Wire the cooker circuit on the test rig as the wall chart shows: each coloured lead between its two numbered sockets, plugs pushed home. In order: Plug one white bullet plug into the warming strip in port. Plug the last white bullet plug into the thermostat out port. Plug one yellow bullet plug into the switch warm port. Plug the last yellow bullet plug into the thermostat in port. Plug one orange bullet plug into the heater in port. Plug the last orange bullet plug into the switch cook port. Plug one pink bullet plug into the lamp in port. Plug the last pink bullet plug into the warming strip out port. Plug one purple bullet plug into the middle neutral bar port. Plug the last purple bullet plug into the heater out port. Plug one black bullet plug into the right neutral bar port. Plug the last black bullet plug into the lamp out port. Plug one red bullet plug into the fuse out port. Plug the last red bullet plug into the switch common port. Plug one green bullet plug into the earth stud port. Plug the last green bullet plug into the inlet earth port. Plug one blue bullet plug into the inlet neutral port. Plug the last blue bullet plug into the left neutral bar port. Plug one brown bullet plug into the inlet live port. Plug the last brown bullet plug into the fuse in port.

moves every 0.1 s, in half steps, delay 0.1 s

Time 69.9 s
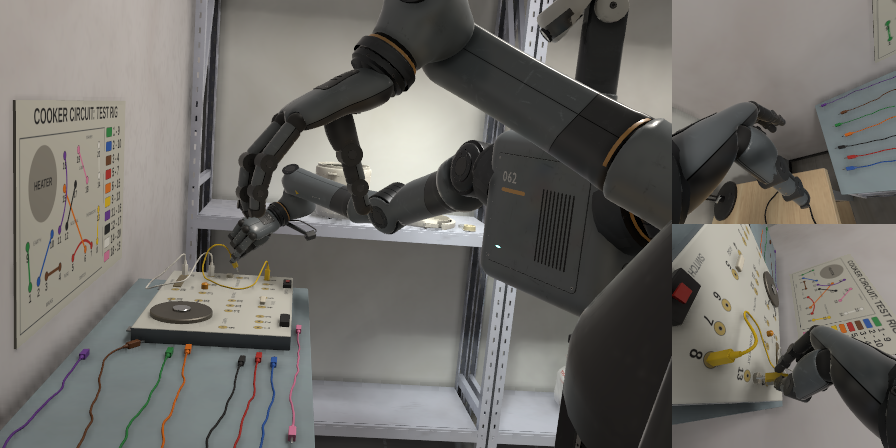C511 R450601662439579505462476411000t516536623i524556625m506545563r486543556e539556615 L498528421500600501594500535096t517513622i529394623m506393625r482393621e588523382

hold
hold
hold
R500500500500498500500
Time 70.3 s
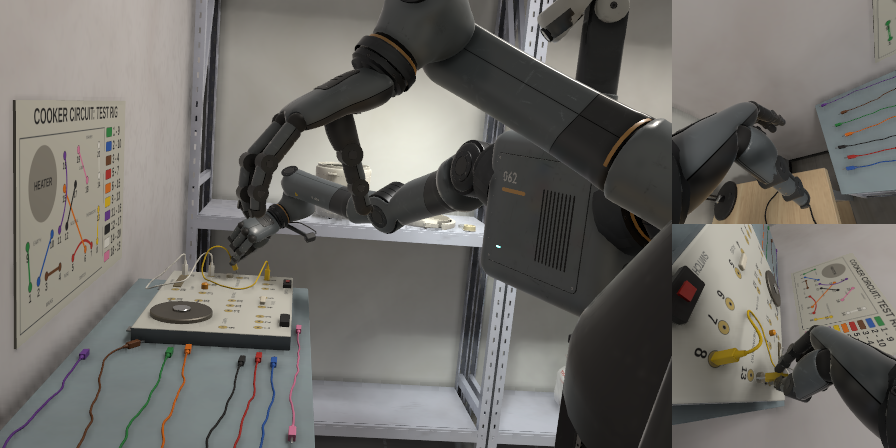C511 R449602662439579506462477410000t516536623i524556625m506545563r486543556e538556615 L498528421500600501594500535096t517513622i529394623m506393625r482393621e588523382

hold
hold
R502500500
hold
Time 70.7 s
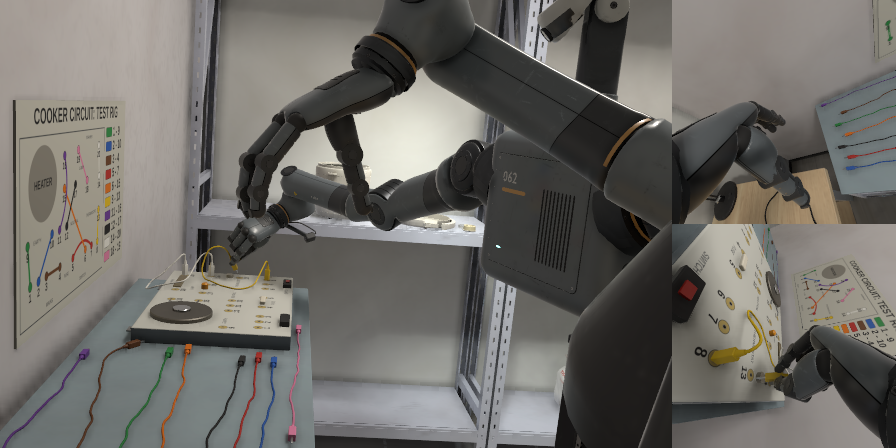C511 R449602662439579505463477410000t516536623i524556625m506545563r486543556e537554615 L498528421500600501594500535096t517513622i529394623m506393625r482393621e588523382

hold
R502490502498510502500
R505480503497524505500
R510484501493538507500
